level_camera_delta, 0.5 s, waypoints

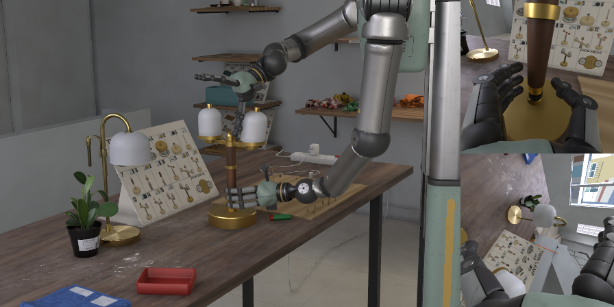R -49 279 1932, -76 51 -41, -44 -86 -25, 126, tips 0 -103 125, 23 101 130, 0 101 130, -23 101 130. L 1 565 2035, -93 12 35, 35 0 94, 47, tips 0 33 145, 23 -32 147, 0 -32 147, -23 -32 146. Base. Camera 653, 0 21 98, 100 2 0

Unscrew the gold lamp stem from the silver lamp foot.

R566499596499521500500t500501501i500501500m500501500r500501500 L500500501500500500499t500500500i500500500m500500500r500500500 B500500500
